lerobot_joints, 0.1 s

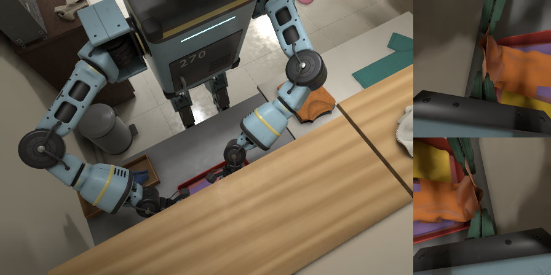R joints 101 59 -125 100 30 -4 -9, 541 -272 155, 62 50 -61, 70 0 71, 3. L joints 98 -8 -123 76 29 -38 28, 536 -167 150, 62 -46 -63, -71 2 -71, 3. Torso joints 499. Base. Camera 610 -234 1045, -35 13 -93, 47 88 -6
{"right_j1.pos": 101.0, "right_j2.pos": 59.3, "right_j3.pos": -125.0, "right_j4.pos": 99.7, "right_j5.pos": 29.8, "right_j6.pos": -3.7, "right_j7.pos": -8.9, "right_grip.pos": 2, "left_j1.pos": 98.3, "left_j2.pos": -7.6, "left_j3.pos": -123.1, "left_j4.pos": 75.7, "left_j5.pos": 28.7, "left_j6.pos": -37.9, "left_j7.pos": 28.5, "left_grip.pos": 2, "t1.pos": 499.4, "forward.pos": 0.0, "left.pos": 0.0, "turn_left.pos": 0.0}

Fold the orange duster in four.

{"right_j1.pos": 102.9, "right_j2.pos": 56.4, "right_j3.pos": -129.4, "right_j4.pos": 97.0, "right_j5.pos": 32.2, "right_j6.pos": -1.2, "right_j7.pos": -7.7, "right_grip.pos": 3, "left_j1.pos": 96.6, "left_j2.pos": -7.6, "left_j3.pos": -122.7, "left_j4.pos": 73.1, "left_j5.pos": 30.9, "left_j6.pos": -35.6, "left_j7.pos": 25.8, "left_grip.pos": 3, "t1.pos": 500.1, "forward.pos": 0.1, "left.pos": 0.0, "turn_left.pos": 0.0}
